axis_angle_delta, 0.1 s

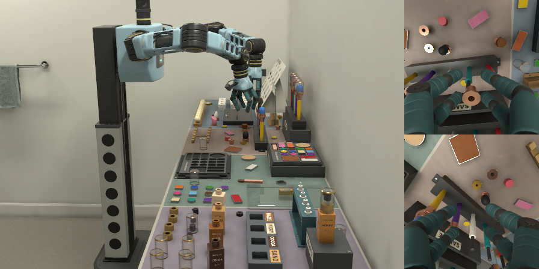R 487 -111 987, 14 11 -98, -71 70 -2, 37, tips 18 -26 131, 19 27 131, -19 27 131, -19 -26 131. L 528 27 1004, -1 0 -100, 13 99 0, 24, tips 19 20 131, 19 -20 131, -19 -21 132, -19 21 131. Base. Camera 450 -2092 1424, -7 96 -27, 100 7 -2

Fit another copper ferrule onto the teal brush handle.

right position: -3.1 1.4 -5.3; rotation: 0.75 -0.66 -0.07 6.7; thumb: 0.0 0.0 0.0; index: 0.0 0.0 0.0; middle: 0.0 0.0 0.0; ring: 0.0 0.0 0.0
left position: 1.9 -1.1 0.2; rotation: -0.47 -0.82 -0.33 0.9; gripper: 2.4; thumb: 0.0 0.0 0.0; index: 0.0 0.0 0.0; middle: 0.0 0.2 0.0; ring: 0.0 -0.2 0.0
base: 0.0 0.0 0.0
